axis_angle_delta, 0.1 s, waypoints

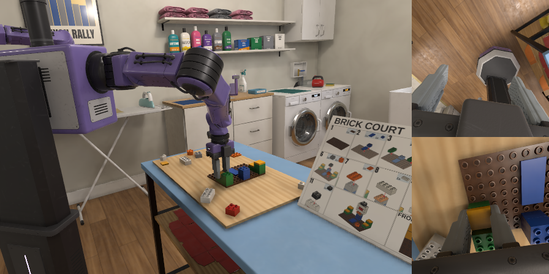R 243 -490 49, 0 0 -100, 73 -69 0, 31. L 479 292 387, 0 0 -100, 0 -100 0, 94. Camera -642 -678 444, 93 25 -27, 24 -97 -6

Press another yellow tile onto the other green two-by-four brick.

right position: 0.0 0.0 0.0; rotation: -0.29 0.77 -0.57 0.1; gripper: 0.0
left position: 0.0 0.0 0.0; rotation: -0.22 -0.16 0.96 0.2
